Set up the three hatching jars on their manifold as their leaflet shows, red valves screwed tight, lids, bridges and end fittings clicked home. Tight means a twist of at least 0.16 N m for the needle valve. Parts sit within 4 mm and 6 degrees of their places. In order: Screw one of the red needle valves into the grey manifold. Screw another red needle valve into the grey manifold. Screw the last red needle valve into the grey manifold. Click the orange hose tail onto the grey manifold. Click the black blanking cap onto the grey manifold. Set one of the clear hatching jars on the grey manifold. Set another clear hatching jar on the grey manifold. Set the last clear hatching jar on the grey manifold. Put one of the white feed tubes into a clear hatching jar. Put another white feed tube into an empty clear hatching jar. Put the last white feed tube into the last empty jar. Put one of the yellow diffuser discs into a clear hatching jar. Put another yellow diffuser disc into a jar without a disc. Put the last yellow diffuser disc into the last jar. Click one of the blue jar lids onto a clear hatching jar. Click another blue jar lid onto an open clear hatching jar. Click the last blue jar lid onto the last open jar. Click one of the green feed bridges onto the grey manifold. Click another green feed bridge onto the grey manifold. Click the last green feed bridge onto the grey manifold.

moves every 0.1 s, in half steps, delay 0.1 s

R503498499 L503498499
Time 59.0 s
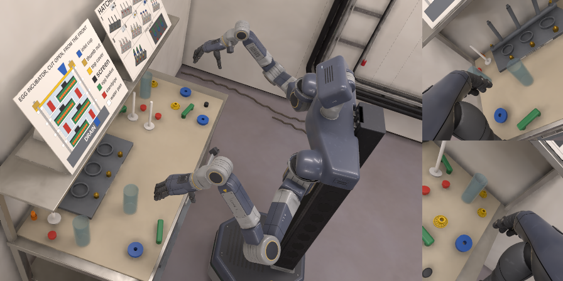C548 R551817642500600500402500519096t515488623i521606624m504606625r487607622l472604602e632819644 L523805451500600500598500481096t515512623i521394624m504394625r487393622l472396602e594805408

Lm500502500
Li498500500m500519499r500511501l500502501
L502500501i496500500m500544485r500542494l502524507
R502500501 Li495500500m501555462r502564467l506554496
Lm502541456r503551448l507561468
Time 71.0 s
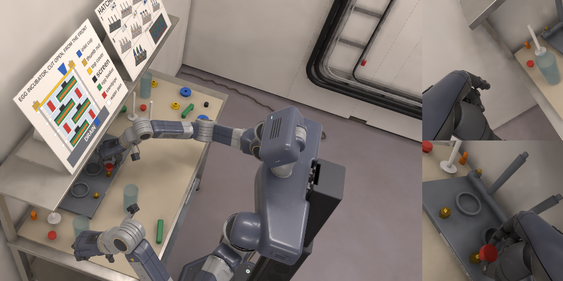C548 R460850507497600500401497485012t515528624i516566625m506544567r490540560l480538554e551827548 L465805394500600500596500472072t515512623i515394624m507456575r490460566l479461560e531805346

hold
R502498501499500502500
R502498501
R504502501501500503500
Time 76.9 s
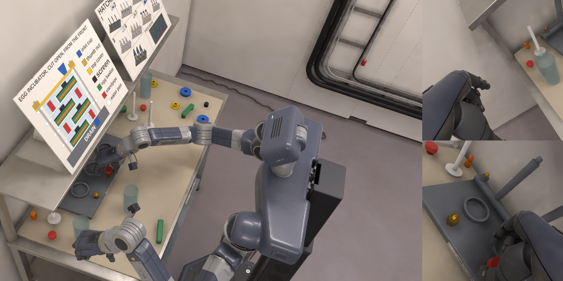C548 R458855502494600502401494485019t515523624i515570625m506543574r490540566l478539559e551829545 L465805394500600500596500472072t515512623i515394624m507456575r490460566l479461560e531805346

R510498544t498499500
R499496551
R496498554
R476496525t499499500i499492499
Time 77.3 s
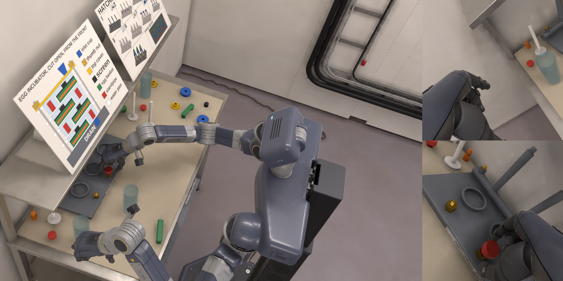C548 R462855509494600502401494484020t516525624i515576626m506543574r490540566l478539559e555831549 L465805394500600500596500472072t515512623i515394624m507456575r490460566l479461560e531805345

R455494490i500496500
R470496466i500499500e467478480
R498500459
R507500451
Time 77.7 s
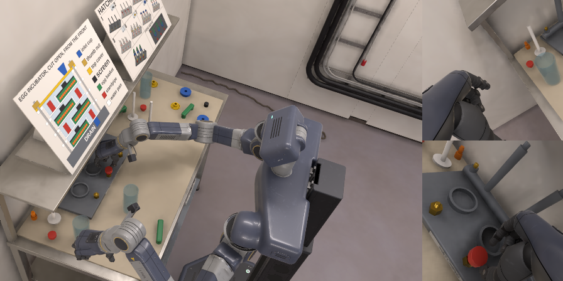C548 R455854510494600502401495485020t512521624i515569625m507543574r490540566l478539559e551828547 L465805395500600500596500472072t515512623i515394624m507456575r490460566l479461560e531805346

R510500448t509505500
R529502472t512511500
R549504507t508512499
R535502534t501503500
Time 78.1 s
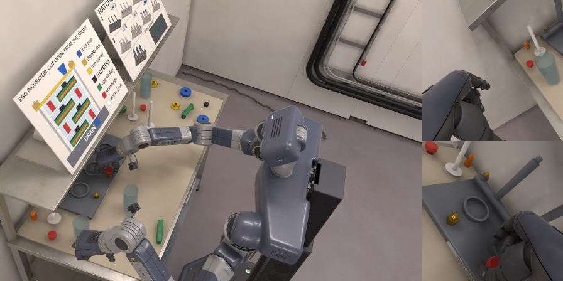C548 R458855502494600502401494485019t516522624i515570625m507543574r490540566l478539559e551829545 L465805394500600500596500472072t515512623i515394624m507456575r490460566l479461560e531805346

R508498543t498499500
R499496551t497497500
R498498554e508490518
R476496525i500492499e485480501
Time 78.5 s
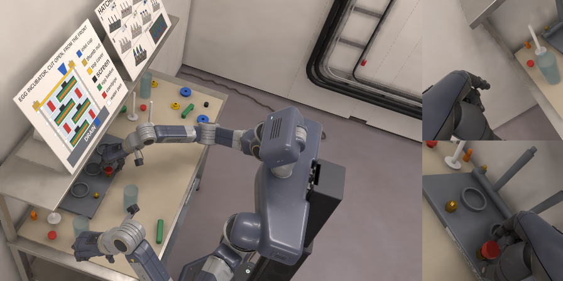C548 R462855509494600502401494484020t516525624i515576626m506543574r490540566l478539559e555831549 L465805394500600500596500472072t515512623i515394624m507456575r490460566l479461560e531805345

R455494490e461472480
R470496466i500499500
R497498461i500501500
R507500451t503503500
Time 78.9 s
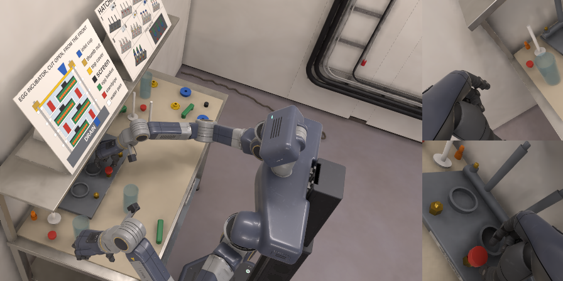C548 R456855510495600502401495485020t512521624i515569625m506543574r490540566l478539559e551827547 L465805395500600500596500472072t515512623i515394624m507456575r490460566l479461560e531805346

R508500448t508506500
R529502472t510511500
R548504509t507511499
R535502534t501502500
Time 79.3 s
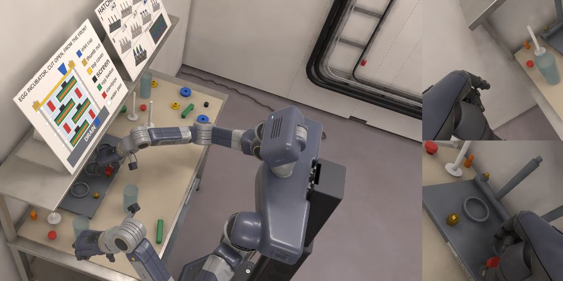C548 R458855502494600502401494485019t516523624i515570625m506543574r490540566l478539559e551829545 L465805394500600500596500472072t515512623i515394624m507456575r490460566l479461560e531805346

R508498543t498499500
R499496551
R498498554e508490518
R476498525t499499500i499492499
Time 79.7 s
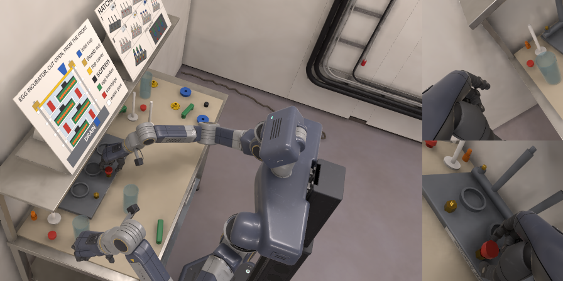C548 R462855509494600502401494484020t516525624i515576626m506543574r490540566l478539559e555831549 L465805394500600500596500472072t515512623i515394624m507456575r490460566l479461560e531805345

R454494492
R464496481i500499500
hold
hold
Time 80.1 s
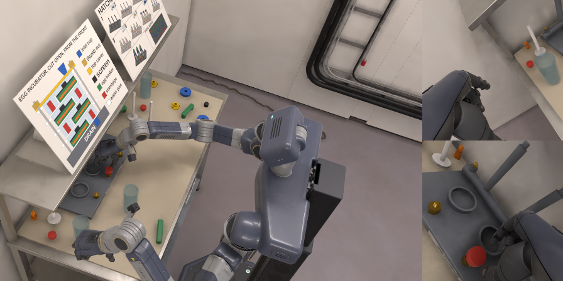C548 R455855511495600502401495485019t514522624i515569625m507543574r490540566l478539559e551827547 L465805395500600500596500472072t515512623i515394624m507456575r490460566l479461560e531805346

Rt503504500
R503498499
R506500483t503504500
R510500465t503505500
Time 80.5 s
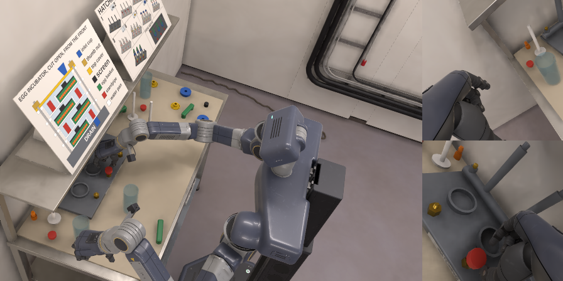C548 R455854511494600502401494485020t513521625i515569625m507543574r490540566l478539559e551827547 L465805395500600500596500472072t515512623i515394624m507456575r490460566l479461560e531805346

R509500450t506505500
R509500444t511507500
R528502468t514512499
R547504506t510513498e530518523
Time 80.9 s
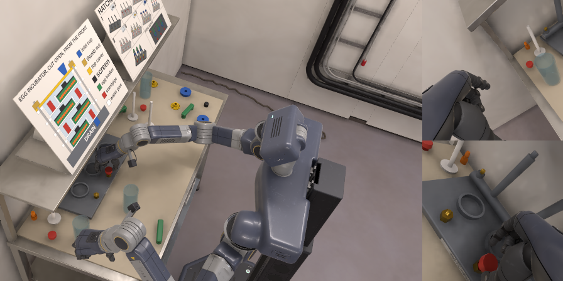C548 R457854503494600502401494485025t511516625i515569625m507543574r490540566l478539559e550828545 L465805395500600500596500472072t515512623i515394624m507456575r490460566l479461560e531805346

R535502534t500501499
R510498544t496497500
R499498551t495496501
R498498554
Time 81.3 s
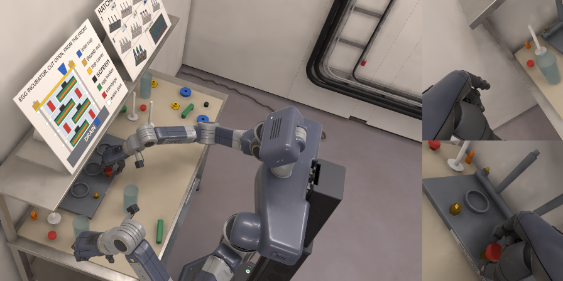C548 R462855506493600501401494484017t518526624i516574626m506543574r490540566l478539559e555831549 L465805394500600500596500472072t515512623i515394624m507456575r490460566l479461560e531805345

R478498526i500492499
R459494490
R474496465i500499500
R500498460i500501500
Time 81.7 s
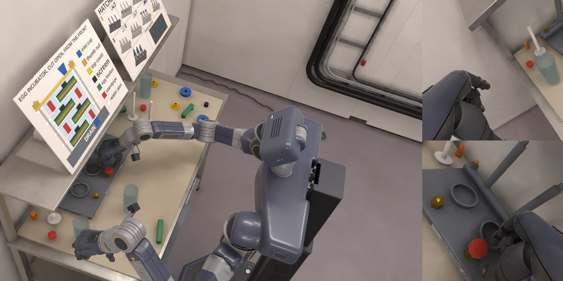C548 R457855512494600501401494485017t515524624i515569625m506543574r490540566l478539559e553828548 L465805395500600500596500472072t515512623i515394624m507456575r490460566l479461560e531805346

R509500452
R507500450t508504500
R522502474t509508499e504506499
R539504510t505507499e527514520
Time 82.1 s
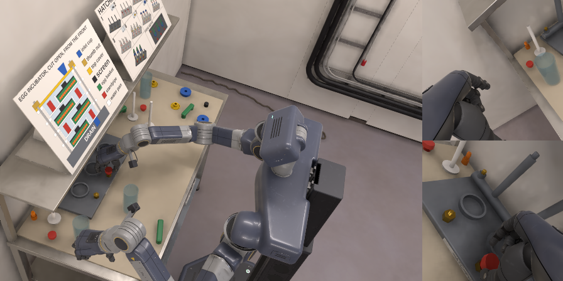C548 R457854503494600502401494485022t513519625i515570625m506543574r490540566l478539559e550828545 L465805395500600500596500472072t515512623i515394624m507456575r490460566l479461560e531805346

R527500533t500501500e524510521
R504498542e510500514
R498498548t498498500
R500498549i499497500
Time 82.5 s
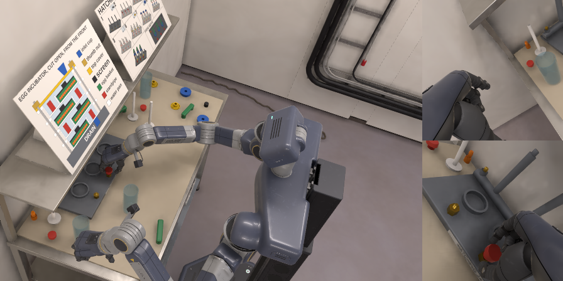C548 R461855506494600501401494484018t516524624i516573626m506543574r490540566l478539559e554830549 L465805394500600500596500472072t515512623i515394624m507456575r490460566l479461560e531805345

R482498521i499496500
R465496490
R479496469
R501498462
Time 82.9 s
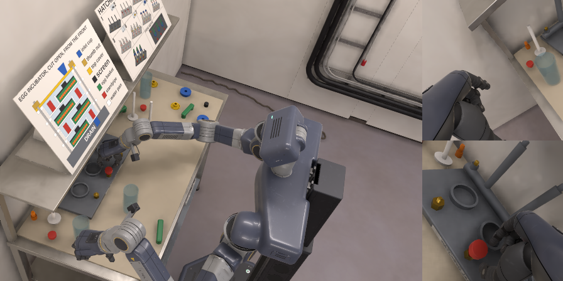C548 R457855511494600501401494485018t515523624i515570626m507543574r490540566l478539559e553828548 L465805395500600500596500472072t515512623i515394624m507456575r490460566l479461560e531805346

R509500452
R508500448t506505501
R522500474t507508500
R539502510t503506500e525512519
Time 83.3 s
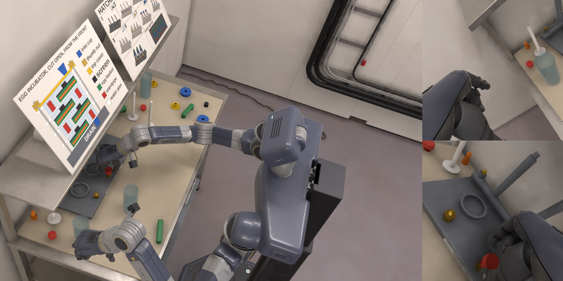C548 R457854503494600502401494485022t513520624i515570626m507543574r490540566l478539559e550828545 L465805395500600500596500472072t515512623i515394624m507456575r490460566l479461560e531805346

R527500533t500501500e524506523
R504498542e512498515
R497498550t499499500e508496513
R501500551i500497499e511498517
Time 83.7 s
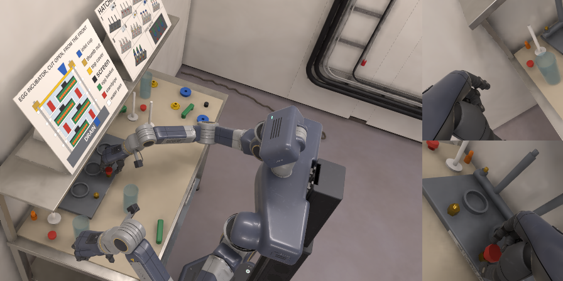C548 R461855506494600501401494484018t516525625i515573626m507543574r490540566l478539559e554830548 L465805394500600500596500472072t515512623i515394624m507456575r490460566l479461560e531805346

R495500515500490500500i501496499
R484498479500476500500
R489498471500470500500i500500501
R499498478500468500500i500501500
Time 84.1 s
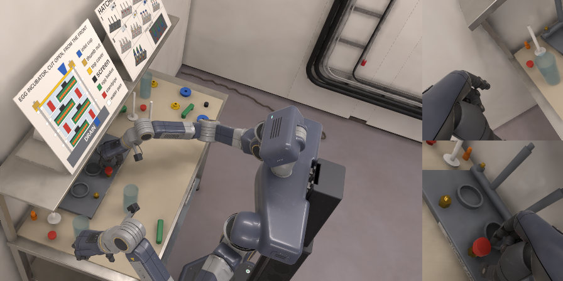C548 R459855510494600501403495476017t515524624i515569625m507543574r490540566l478539559e554829550 L465805395500600500596500472072t515512623i515394624m507456575r490460566l479461560e531805346

R504498489499468502500
R505498498499470502500
R503498503500482500500
hold
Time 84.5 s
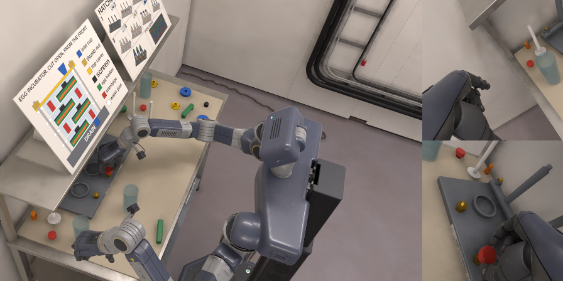C548 R459855507494600500411494454018t515523625i515570625m506543574r490540566l478539559e553828549 L465805394500600500596500472072t515512623i515394624m507456575r490460566l479461560e531805346

hold
hold
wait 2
R504500501
hold
